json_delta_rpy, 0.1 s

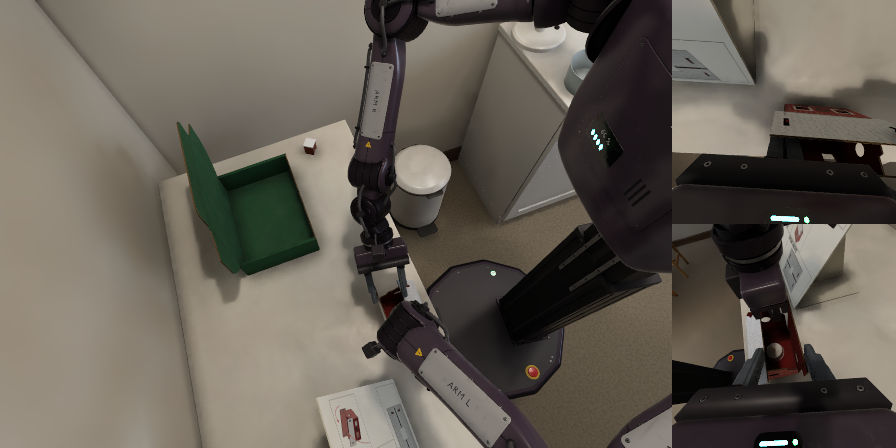R 406 -19 123, -3 70 -71, 100 -2 -6, 57. L 392 87 73, 0 0 -100, 11 -99 0, 2. Base. Camera 494 212 994, -1 -44 -90, -98 19 -9

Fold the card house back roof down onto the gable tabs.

{"right": {"position": {"x": -0.2, "y": -0.8, "z": -1.6}, "rotation": {"roll": -0.5, "pitch": -0.4, "yaw": 1.1}, "grip": 0.52}, "left": {"grip": 0.00}}
